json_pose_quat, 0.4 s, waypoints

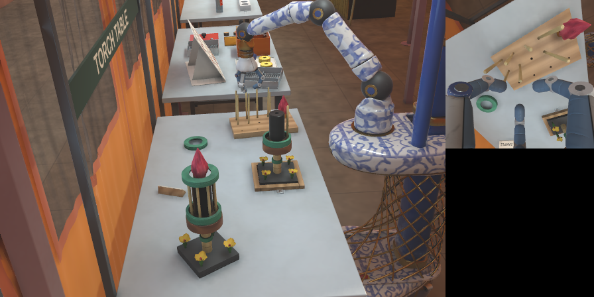R 521 -287 190, 0 -1 -100, -59 81 -1, 47, tips 0 -31 132, 27 16 133, -27 15 133. Base. Camera 618 1648 985, 1 -87 -49, -100 2 -6
{"arm": {"position": [0.521, -0.287, 0.190], "rotation": [0.002, 0.310, -0.951, 0.007], "gripper": 0.047, "thumb": [0.000, -0.031, 0.132], "index": [0.027, 0.016, 0.133], "middle": [-0.027, 0.015, 0.133]}, "base": [0.000, 0.000, 0.000]}

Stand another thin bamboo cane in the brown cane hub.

{"arm": {"position": [0.517, -0.292, 0.171], "rotation": [0.002, 0.309, -0.951, 0.007], "gripper": 0.035, "thumb": [0.000, -0.027, 0.132], "index": [0.022, 0.013, 0.133], "middle": [-0.020, 0.012, 0.133]}}
